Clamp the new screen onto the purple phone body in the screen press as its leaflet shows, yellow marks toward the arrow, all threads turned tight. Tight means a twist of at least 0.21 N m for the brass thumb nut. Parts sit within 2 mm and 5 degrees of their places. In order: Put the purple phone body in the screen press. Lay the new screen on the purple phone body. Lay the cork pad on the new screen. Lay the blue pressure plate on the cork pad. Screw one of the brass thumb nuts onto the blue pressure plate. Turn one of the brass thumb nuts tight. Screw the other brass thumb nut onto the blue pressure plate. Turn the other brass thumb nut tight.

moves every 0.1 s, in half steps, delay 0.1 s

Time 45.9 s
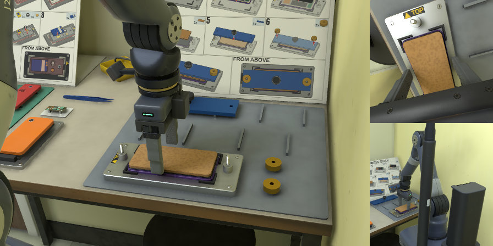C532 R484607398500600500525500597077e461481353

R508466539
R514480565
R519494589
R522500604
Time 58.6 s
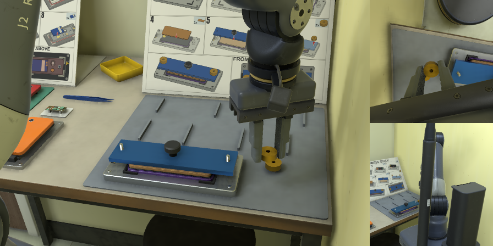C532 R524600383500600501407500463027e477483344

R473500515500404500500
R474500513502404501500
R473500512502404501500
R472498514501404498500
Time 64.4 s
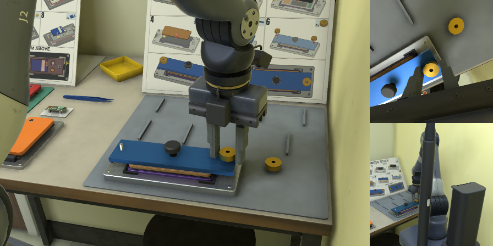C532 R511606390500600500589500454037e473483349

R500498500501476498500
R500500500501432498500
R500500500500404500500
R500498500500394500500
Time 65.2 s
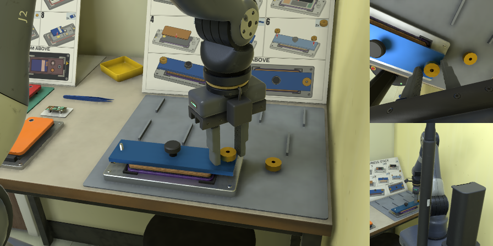C532 R511606391501600501579499561037e473483349

R498498499500394500500
R498500499500394500500
R501500498500392500500
R501498498501394498500
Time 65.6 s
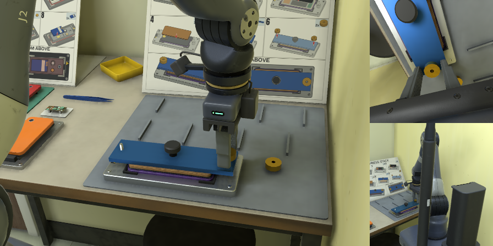C532 R511606391501600501511499599037e473483349

R500498500501396498500
R498500499500396500500
R498500499498394499500
R501498498498394499500
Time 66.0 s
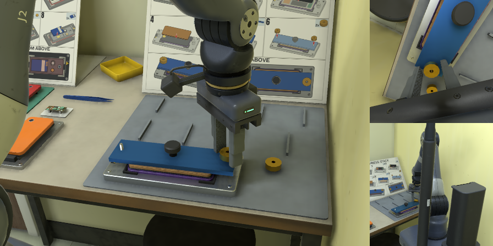C532 R511606391501600501436499577037e473483349

R501498498500394500500
R501500498500396500500
R498500499500394500500
R498500499500392500500
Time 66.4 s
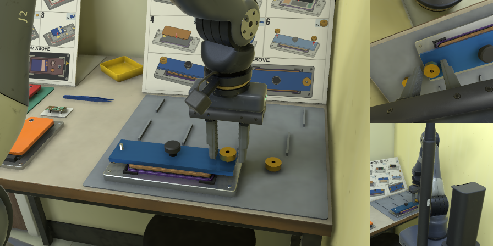C532 R511606391501600501400501508037e473483349

R500498500500394500500
R501498498500394500500
R499500497501396498500
R499500497501396498500
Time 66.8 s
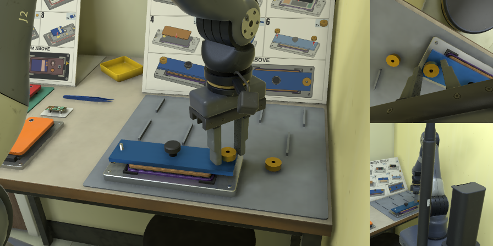C532 R511606391500600501425501434037e473483349

R500498500500394500500
R500498500500394500500
R500500500501396498500
R499500497501396498500
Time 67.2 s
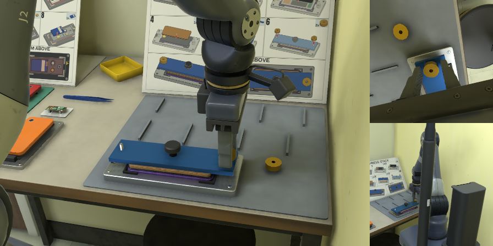C532 R511606391500600501495501400037e473483349

R501500498500410500500
R502500501500442500500
R502500501500470500500
hold
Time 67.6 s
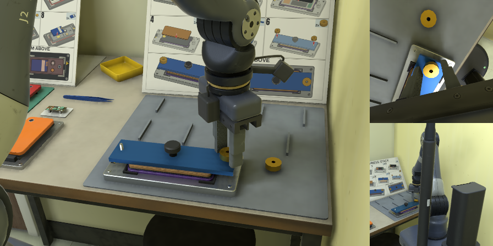C532 R511606391500600501549501413037e474484349

hold
hold
R500500500500500500463
hold
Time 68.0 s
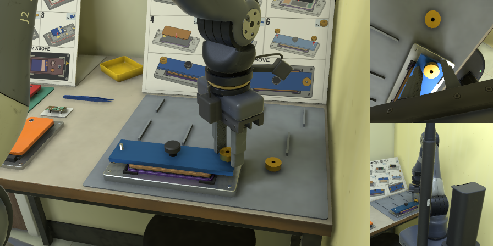C532 R511606391500600501552501414034e474484349

hold
R499498497
hold
hold
R499498497500526500500
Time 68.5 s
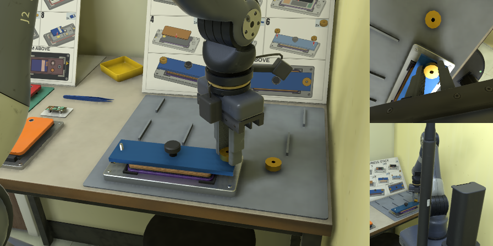C532 R511606391500600501552501414025e474484349

R499498497500568500500
R498498499500596500500
R498498499500606500500
R498498499500608500500
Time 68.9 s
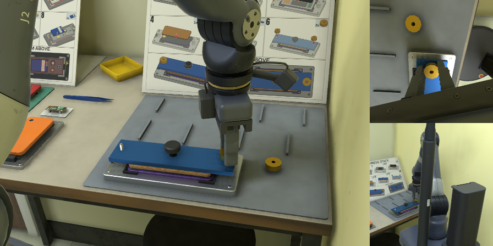C532 R511606391500600501490501401025e474484349

R498498499500608500500
R499498502500606500500
R499498502500610500500
R499498502502608501500
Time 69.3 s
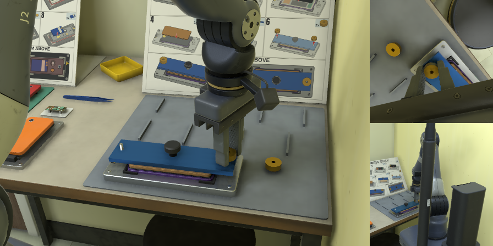C532 R511606391501600501421501439025e474483349

R501498503502608501500
R501498503502608501500
R501498503502608501500
R501498503502608501500
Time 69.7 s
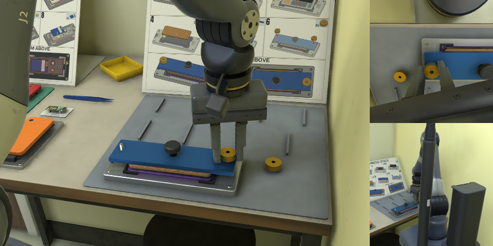C532 R511606390501600501401501515025e473483349

R503498504502610501500
R503498504502608501500
R503498502502608501500
R503498502503608499500
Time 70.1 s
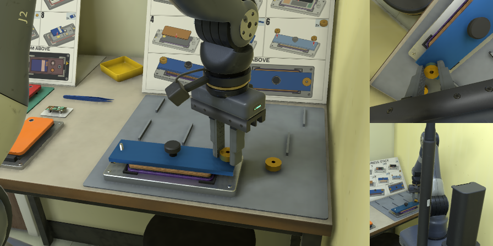C532 R511606391501600501444500583025e473483349

R503498502503608499500
R504498500502608501500
R504498500500608500500
R504498500501608498500
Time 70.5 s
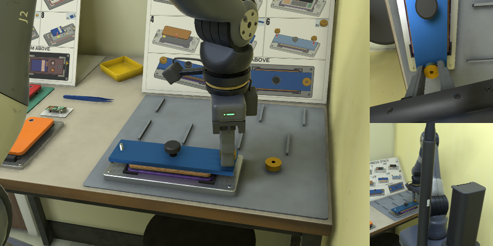C532 R511606391500600500522500598025e473484350

R504498500501608498500
R505496498500606500500
R505496498501608498500
R504496497501610498500
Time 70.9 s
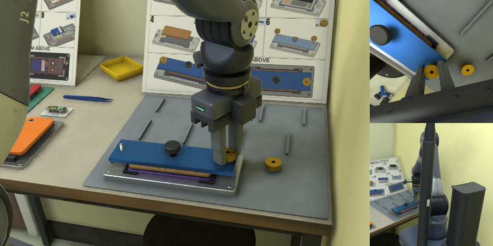C532 R511606391500600501586499551025e474484350

R504496497500608500500
R504496497500608500500
R502496497500608500500
R502496497500584500500
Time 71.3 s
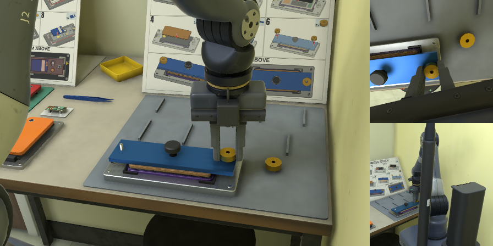C532 R511606391500600501596500472025e474484350

R502496497500540500500
hold
hold
R500496496500500500511
